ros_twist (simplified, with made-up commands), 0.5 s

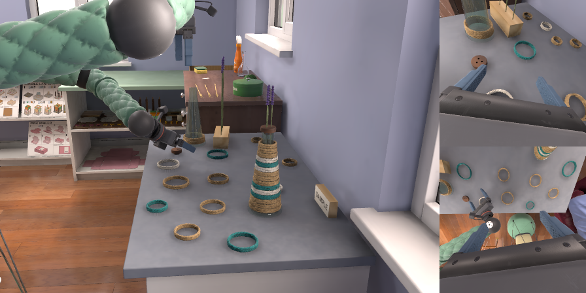R 740 -2 414, 0 0 -100, 0 -100 0, 110. L 775 218 70, 72 39 -57, 47 -88 0, 106. Base. Camera 462 -1205 574, 29 90 -33, 95 -31 0

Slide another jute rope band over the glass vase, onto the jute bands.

right_twist: {linear: {x: 0.000, y: -0.001, z: 0.000}, angular: {x: 0.00, y: 0.00, z: 0.00}}
right_gripper: {position: 0.110}
left_twist: {linear: {x: -0.070, y: -0.211, z: -0.007}, angular: {x: 0.00, y: 0.00, z: -0.31}}
left_gripper: {position: 0.106}
cmd_vel: {linear: {x: 0.000, y: 0.000}, angular: {z: 0.000}}
